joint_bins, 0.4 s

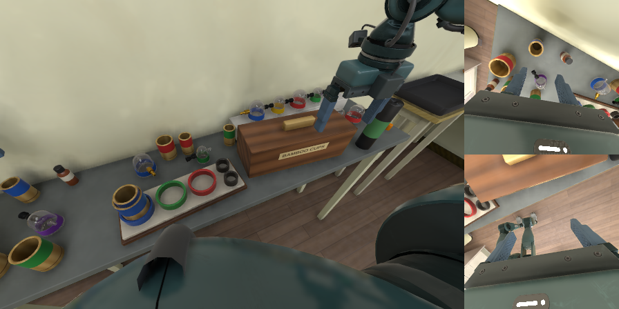R joints -15 113 28 120 -65 89 -140, 348 -339 252, 0 0 -100, -2 -100 0, 110. L joints 94 60 -86 70 -90 98 -149, 516 458 187, -1 0 -100, 36 -93 0, 57. Torso joints 414. Base. Camera 106 -21 491, 65 -18 -74, -26 -96 0

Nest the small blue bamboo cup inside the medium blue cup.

127 128 127 129 127 127 128 255 107 122 119 102 129 98 124 133 130 128 128 128
